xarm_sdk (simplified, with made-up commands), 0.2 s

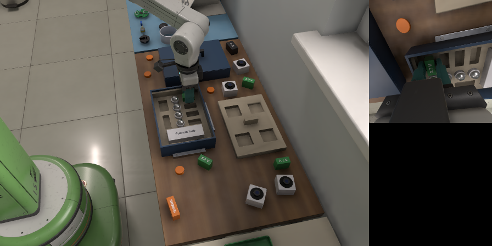R 576 52 38, 1 0 -100, -5 -100 0, 27. Base. Camera 404 -672 832, 13 61 -78, 97 -24 -2
arm.set_servo_cartesian([575.6, 51.9, 38.2, 179.9, -0.3, -2.6])
arm.set_gripper_position(249)
base.move(0.0, 0.0, 0.0)

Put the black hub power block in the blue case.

arm.set_servo_cartesian([576.4, 52.9, 53.0, 179.9, -0.5, -2.6])
arm.set_gripper_position(310)
